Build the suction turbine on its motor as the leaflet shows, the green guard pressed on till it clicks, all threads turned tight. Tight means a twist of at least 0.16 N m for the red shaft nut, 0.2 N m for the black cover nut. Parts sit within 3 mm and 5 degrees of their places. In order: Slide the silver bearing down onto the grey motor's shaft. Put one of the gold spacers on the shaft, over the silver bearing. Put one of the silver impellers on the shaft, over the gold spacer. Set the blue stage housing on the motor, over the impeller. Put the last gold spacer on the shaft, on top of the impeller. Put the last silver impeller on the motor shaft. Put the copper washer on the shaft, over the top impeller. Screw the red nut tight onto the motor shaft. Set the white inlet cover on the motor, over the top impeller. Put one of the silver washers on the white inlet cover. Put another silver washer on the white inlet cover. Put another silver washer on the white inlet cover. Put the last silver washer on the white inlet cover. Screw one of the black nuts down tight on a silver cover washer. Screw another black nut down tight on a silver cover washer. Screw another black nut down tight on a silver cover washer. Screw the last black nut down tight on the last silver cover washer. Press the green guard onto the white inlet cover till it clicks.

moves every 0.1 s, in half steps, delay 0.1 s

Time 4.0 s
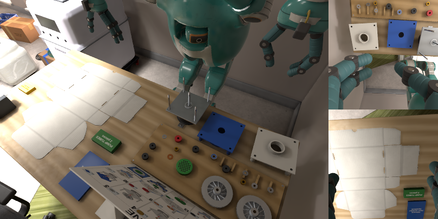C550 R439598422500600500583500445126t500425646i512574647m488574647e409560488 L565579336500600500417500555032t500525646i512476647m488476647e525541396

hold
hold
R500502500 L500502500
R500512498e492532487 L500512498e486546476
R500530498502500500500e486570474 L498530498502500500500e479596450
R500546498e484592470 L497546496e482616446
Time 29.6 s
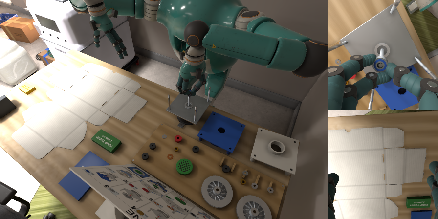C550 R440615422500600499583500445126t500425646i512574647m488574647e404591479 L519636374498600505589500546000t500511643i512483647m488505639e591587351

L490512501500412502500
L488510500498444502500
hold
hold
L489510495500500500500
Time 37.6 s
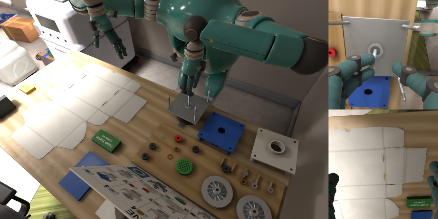C550 R439615422500600499583499445126t500425646i512574647m488574647e404591479 L520636379501600502555498584024t500521645i512480647m488480647e589585351

L500516502
L500516500
L500516500
L500510500
hold
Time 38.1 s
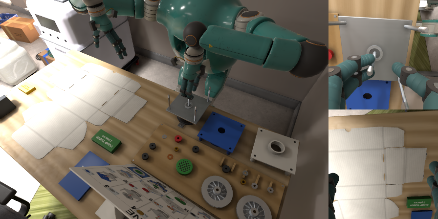C550 R439615422500600499583499445126t500425646i512574647m488574647e404591479 L520640379501600502555498584024t500521645i512480647m488480647e589587351

hold
L500508500
L500516500
L500520500
L500520500
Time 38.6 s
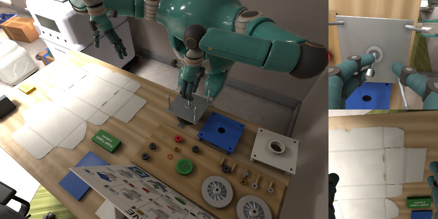C550 R439615422500600499583499445126t500425646i512574647m488574647e404591479 L520642379501600502555498584024t500521645i512480647m488480647e589588351

L500518500
L500518500
L500518500
L500518500
L500520500
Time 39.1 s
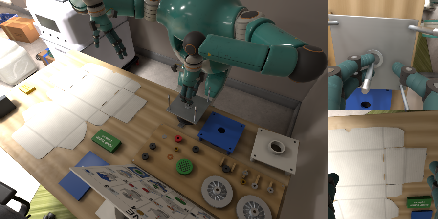C550 R439615422500600499583499445126t500425646i512574647m488574647e404591479 L520647379501600502555498584024t500521645i512480647m488480647e589590350

L500518500
L500510500
hold
L500500500
hold
Lt500504500i500496500m500496500
L500492500
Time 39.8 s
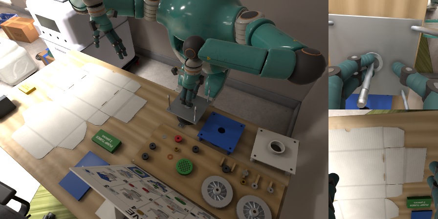C550 R439615422500600499583499445126t500425646i512574647m488574647e404591479 L520650379501600502555498584024t500521645i512480647m488480647e589592350

L500482500
L500468500e503480504
L500454500e503472506
L500438500
L500428500
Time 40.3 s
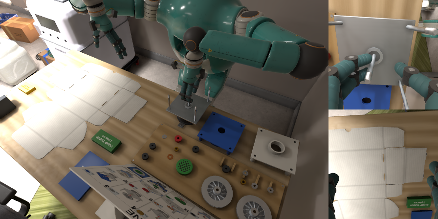C550 R439615422500600499583499445126t500425646i512574647m488574647e404591479 L520642379500600502555498584032t500525645i512476647m488476647e589588350

L500428500
L500434500
L500448500
L500462500
L500480500
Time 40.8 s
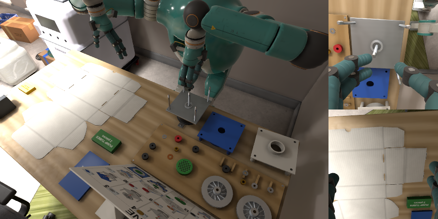C550 R439615422500600499583499445126t500425646i512574647m488574647e404591479 L520624378500600502555498584032t500525645i512476647m488476647e589581352

hold
hold
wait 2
B497499500
B490495500
B479490500
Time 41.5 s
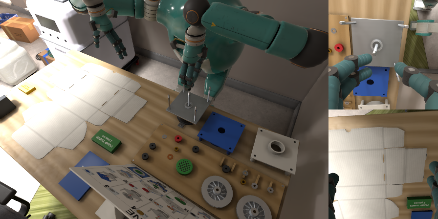C550 R439615423500600500583500445126t500425646i512574647m488574647e404591480 L520623379500600503555498584032t500525645i512476647m488476647e588580353

B467485500
B458481500
B451477500
B446475500
B443474500
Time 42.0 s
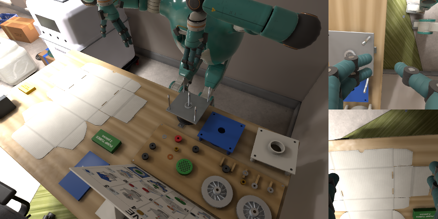C550 R443615446500600500583500445126t500425646i512574647m488574647e407591500 L524623402500600503555498584032t500525645i512476647m488476647e592580373

B443473500
B445474500
B449476500
B455479500
B463483500
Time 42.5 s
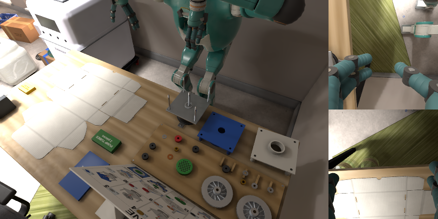C550 R448615480500600499583499445126t500425646i512574647m488574647e412591534 L529623436500600502555498584032t500525645i512476647m488476647e597580407

B473488500
B484492500
B494497500
hold
hold
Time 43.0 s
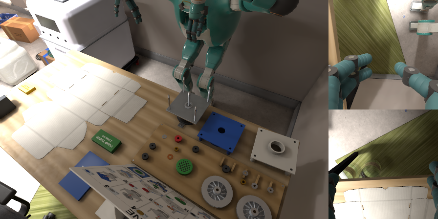C550 R450615491500600499583499445126t500425646i512574647m488574647e414591548 L530623447500600502555498584032t500525645i512476647m488476647e599580421

hold
hold
hold
hold
R500502500 L500502500
R500512500e499514496 L500510500e493526493
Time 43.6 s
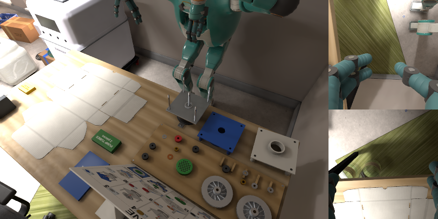C550 R450615491500600499583499445126t500425646i512574647m488574647e414591548 L531623447500600502555498584032t500525645i512476647m488476647e599580421

R500526498e497530494 L500526500e486554486
R500540498502500500500e495538497 L498542498e486568484
R498550498e494544499 L498550498502500500500e488572486
R498552500e494550499 L500552500e486572486
R500546500e494548497 L500546500e488566488
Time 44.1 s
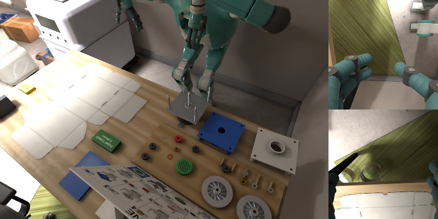C550 R449625490500600500583500445126t500425646i512574647m488574647e413599547 L530633447501600503555497584032t500525645i512476647m488476647e596594418

R500544500e494544497 L500546500e488562488
R500538500e495538497 L500538500e488552490
R500538500e494540497 L500538500e488552490
R500538500e493542495 L500538500e486558488
R502530500e495540493 L500530500e482554488
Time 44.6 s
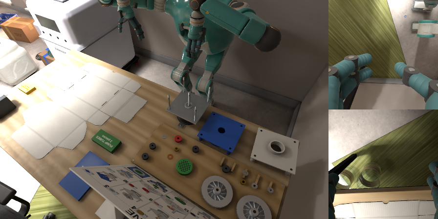C550 R449637490500600500583500445126t500425646i512574647m488574647e412611546 L530645447501600503555497584032t500525645i512476647m488476647e593611415

R502516502e497524494 L502516502498500500500e489536491
R500502502498500500500e498508500 L502502502e492514497
L500498502
hold
hold
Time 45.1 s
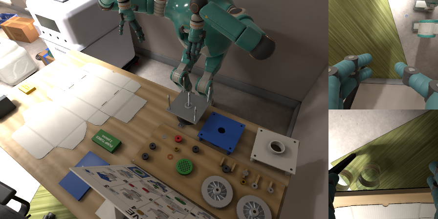C550 R450640491500600499583499445126t500425646i512574647m488574647e411616545 L531647447500600502555498584032t500525645i512476647m488476647e590619413

R500502500
hold
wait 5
L499516504500512500500e504496501
L497534510498526500500e508496501
L498544512498532500500e510492503
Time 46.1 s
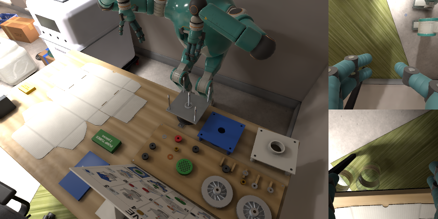C550 R450640491500600499583499445126t500425646i512574647m488574647e411616545 L530650448501600502560498580032t500525645i512476647m488476647e590619413

L498550512500536500500e510494503
L496556513500540500500e504500501
L496562515500544500500e499520496
R500500500 L494566515500548500500e493536493
L492572515500550500500
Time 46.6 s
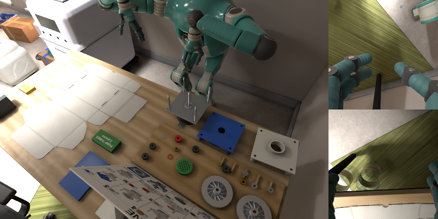C550 R450640491500600499583499445126t500425646i512574647m488574647e411616545 L530666452501600501586498552032t500525645i512476647m488476647e592619413

L492576517500552500500
L492580517500554500500
L490582518500556502500
L490586518500558502500
L491590519500560500500
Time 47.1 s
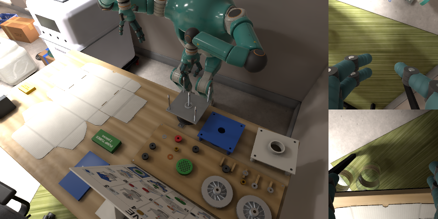C550 R450640491500600499583499445126t500425646i512574647m488574647e411616545 L527688456501600501600499502032t500525645i512476647m488476647e587633412

L491592519500560500500e482552504
L491594521500560500500
L493596521498562500500e486566512
L493598523500562502500
L491598525500560502500
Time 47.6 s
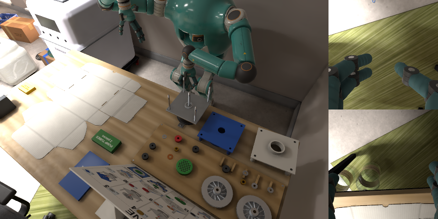C550 R450640491500600499583499445126t500425646i512574647m488574647e411616545 L525714463501600501585499447032t500525645i512476647m488476647e582650414

L494598527498560500500
L496600529500558500500
L496600531500558500500
L497598533500556502500
L499596536500554502500
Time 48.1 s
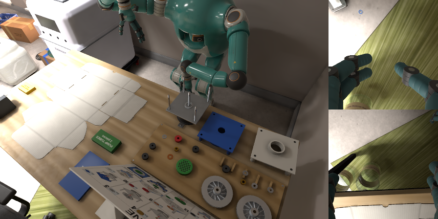C550 R450640491500600499583499445126t500425646i512574647m488574647e411616545 L524742471502600501543501410032t500525645i512476647m488476647e577665420

L501596538500552500500
L504594540500548500500e470542530
L506592542500546502500e470540532
L506590542500544502500
L506588544500540500500
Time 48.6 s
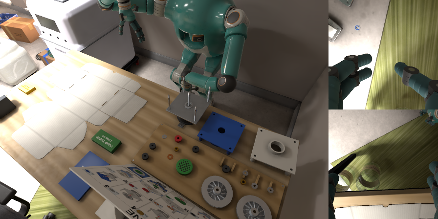C550 R450640491500600499583499445126t500425646i512574647m488574647e411616545 L525768482501600501497501400032t500525645i512476647m488476647e570678428

L508584545500534500500
L510580545500530500500
L510576543500520500500
L510572541500508502500
L510566541500502502500
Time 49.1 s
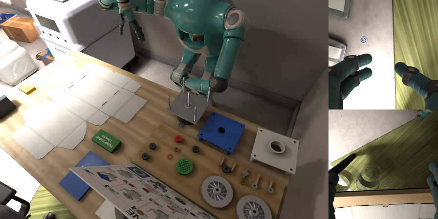C550 R450640491500600499583499445126t500425646i512574647m488574647e411616545 L528791494502600501470502405032t500525645i512476647m488476647e564691441

L510562539
L509556535
L508552531
L508546527
L505536523
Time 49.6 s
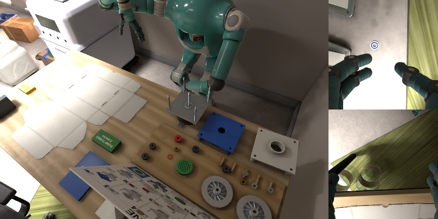C550 R450640491500600499583499445126t500425646i512574647m488574647e411616545 L530807504501600501470502405032t500525645i512476647m488476647e564701454

L502520514
hold
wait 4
L500500498
hold
L500500498
